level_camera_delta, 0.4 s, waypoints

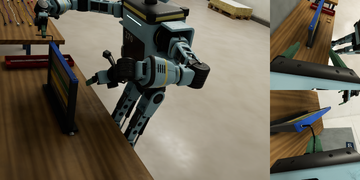R -406 598 1501, 33 49 -81, 20 -87 -45, 4. L -38 566 1022, -43 66 61, 82 1 57, 100. Base. Camera 946, 10 49 87, 98 -20 0

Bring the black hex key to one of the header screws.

R500506500500500500496 L500500500 B500500500
